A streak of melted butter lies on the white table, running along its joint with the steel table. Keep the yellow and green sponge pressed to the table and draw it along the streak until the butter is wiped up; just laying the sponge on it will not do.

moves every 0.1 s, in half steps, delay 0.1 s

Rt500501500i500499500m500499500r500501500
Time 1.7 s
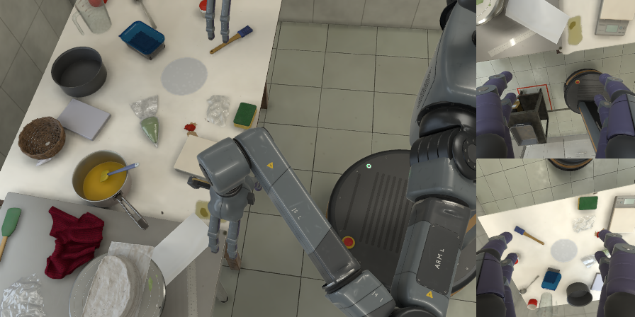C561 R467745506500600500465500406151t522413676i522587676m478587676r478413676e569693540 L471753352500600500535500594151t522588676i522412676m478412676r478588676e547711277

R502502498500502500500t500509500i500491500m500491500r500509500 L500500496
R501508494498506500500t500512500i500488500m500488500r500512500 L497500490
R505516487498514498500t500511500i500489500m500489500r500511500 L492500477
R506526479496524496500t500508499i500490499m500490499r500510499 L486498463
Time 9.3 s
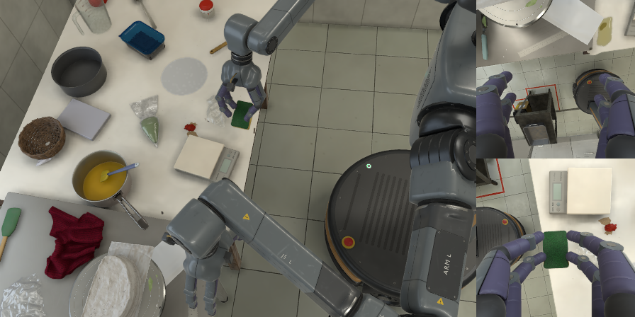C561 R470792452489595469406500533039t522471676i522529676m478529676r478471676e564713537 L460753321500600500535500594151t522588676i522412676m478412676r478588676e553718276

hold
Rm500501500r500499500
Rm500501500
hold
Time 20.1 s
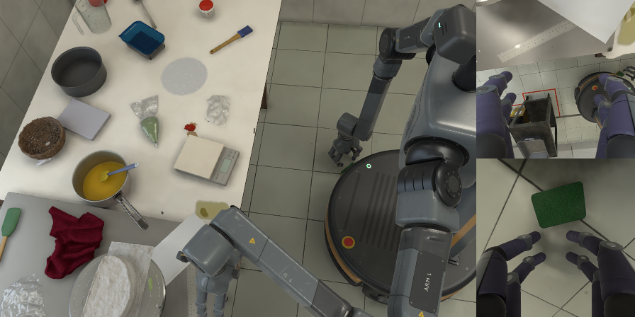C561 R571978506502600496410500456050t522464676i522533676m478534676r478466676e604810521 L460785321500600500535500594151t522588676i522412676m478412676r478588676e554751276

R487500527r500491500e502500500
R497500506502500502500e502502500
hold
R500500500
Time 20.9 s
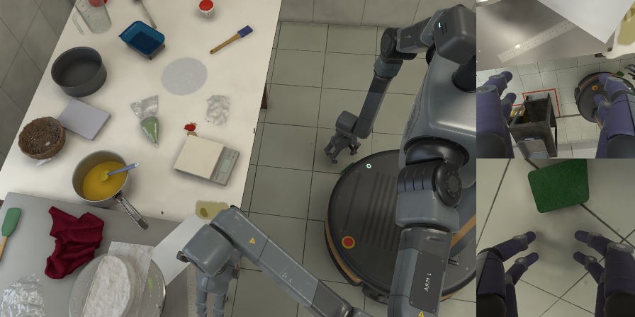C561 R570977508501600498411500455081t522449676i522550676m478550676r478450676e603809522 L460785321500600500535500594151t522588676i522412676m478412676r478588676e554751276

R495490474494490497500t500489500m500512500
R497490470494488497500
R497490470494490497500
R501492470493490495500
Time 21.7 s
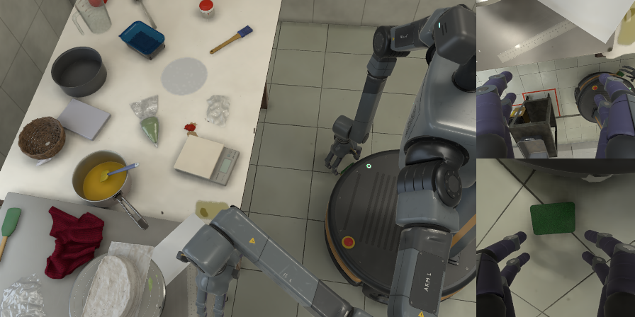C561 R571975495508599489419500441103t522439676i522561676m478561676r478439676e597807522 L460785321500600500535500594151t522588676i522412676m478412676r478588676e554751276

R514518480496494498500e506516481
R513520485e504518478
R507518491e500514480
R504512496e498510484
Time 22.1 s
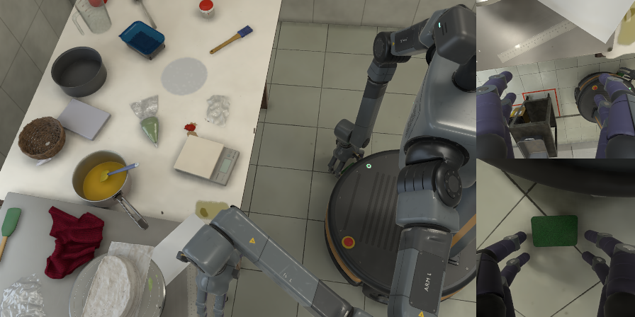C561 R574978492510599488421500439103t522439676i522561676m478561676r478438676e598810519 L460785321500600500535500594151t522588676i522412676m478412676r478588676e554751276

R500506498e499504492
Re500502498
hold
hold
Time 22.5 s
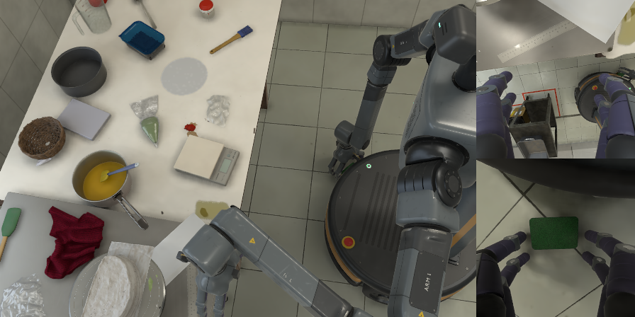C561 R574980492509599488421500439103t522439676i522561676m478561676r478438676e597811516 L460785321500600500535500594151t522588676i522412676m478412676r478588676e554751276

Rt500511500i500491500m500491500r500509500
Rt500515500i500487500m500487500r500513500
Ri500487500m500487500r500513500
Rt500505500i500488500m500488500r500512500
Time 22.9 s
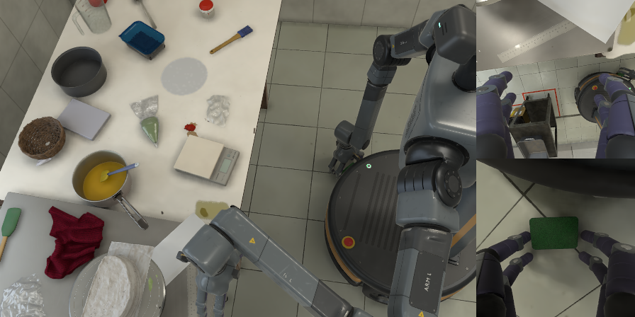C561 R574980492509599488421500439080t522452676i522551676m478550676r478449676e597811516 L460785321500600500535500594151t522588676i522412676m478412676r478588676e554751276

Rt500503500i500495500m500495500r500505500
Rt500504500i500495500m500495500r500505500
Ri500495500r500503500
Rt500501500i500498500m500499500r500501500
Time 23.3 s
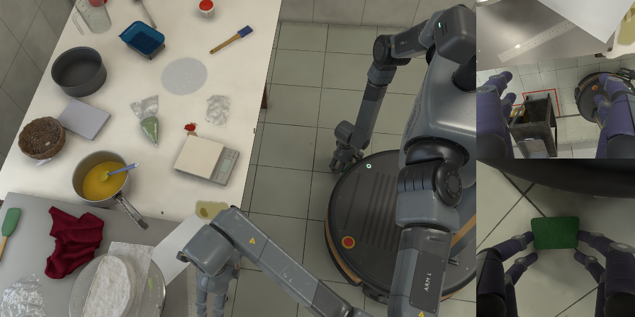C561 R574980492509599488421500439073t522454676i522547676m478544676r478456676e597811517 L460785321500600500535500594151t522588676i522412676m478412676r478588676e554751276

Rt500506499i500491499m500491499r500509499
Rt500512498i500483497m500484497r500516497
Rt500515497i500479496m500480496r500519496
Ri500483497m500487498r500513498
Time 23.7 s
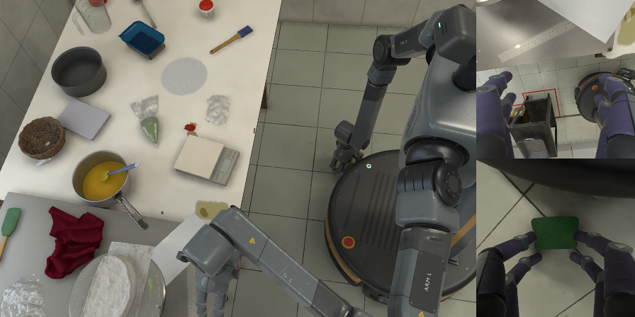C561 R574980492509599488421500439056t522461675i522537674m478530673r478470673e597811517 L460785321500600500535500594151t522588676i522412676m478412676r478588676e554751276

Rt500509499i500489499m500495500r500505500
Rt500506500i500494500m500501502r500499502
Rt500504501i500496501m500503502r500497502
Ri500496500m500504501r500497501
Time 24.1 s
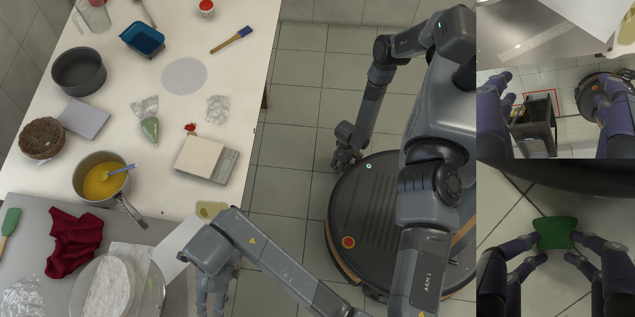C561 R574980492509599488421500439050t522465675i522534675m478525674r478474674e597811517 L460785321500600500535500594151t522588676i522412676m478412676r478588676e554751276

Rt500503500i500496500m500503501r500497501
Rm500503501r500497501
Rt500503500i500496500
Rm500502501r500498501
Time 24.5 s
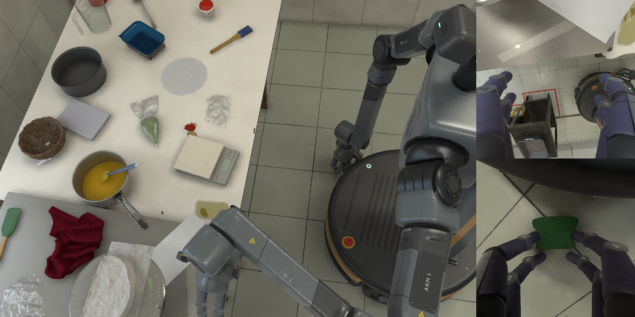C561 R574980492509599488421500439053t522464676i522536676m478529675r478471675e597811517 L460785321500600500535500594151t522588676i522412676m478412676r478588676e554751276

Ri500496499
Rt500503499i500496499r500498500
R500496504m500501500
R497486508502498502500
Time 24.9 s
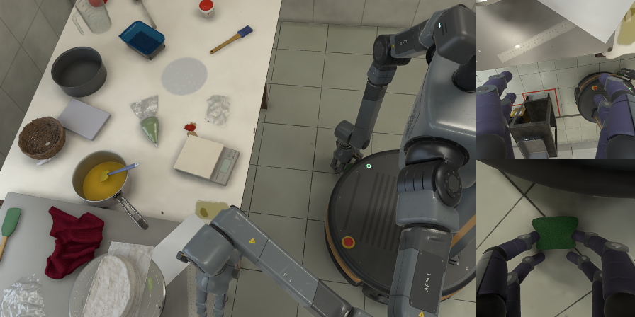C561 R574980492509599488421500439055t522463676i522538676m478530676r478469676e597811517 L460785321500600500535500594151t522588676i522412676m478412676r478588676e554751276

R490482521506498503500m500501500
R482484538509500507500
R475488553511500509500
R472494559511500509500
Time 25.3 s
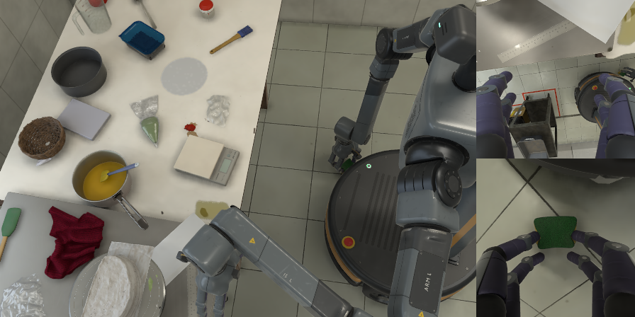C561 R570976500505600494422500438055t522463676i522538676m478531676r478468675e601809522 L460785321500600500535500594151t522588676i522412676m478412676r478588676e554751276

R474500557509500509500
R479506546507500507500
R485512532
R492516519502500502500
